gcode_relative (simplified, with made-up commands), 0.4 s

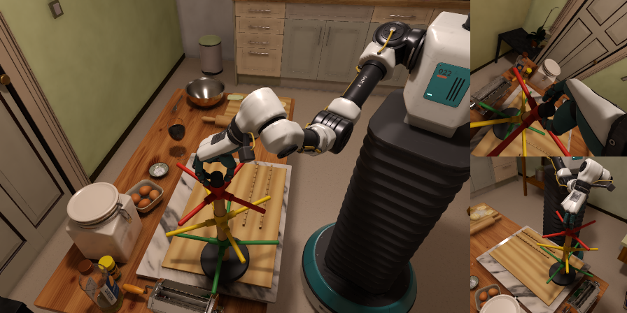R 620 -345 1170, -1 0 -100, 49 -87 0, 31, tips 8 23 123, 27 68 125, 5 69 125, -10 43 57, -22 41 52. Base. Camera 973 15 1712, -56 -47 -69, -62 78 -3

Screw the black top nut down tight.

G91 G1 X-0.9 Y-1.0 Z3.3 A0.0 B0.0 C31.5 S33.4
M100 (thumb) 3.0 1.8 1.0
M100 (index) -1.6 0.2 0.0
M100 (middle) 0.4 -1.8 1.0
M100 (ring) 0.1 -2.7 5.6
M100 (little) 0.2 -0.9 4.0
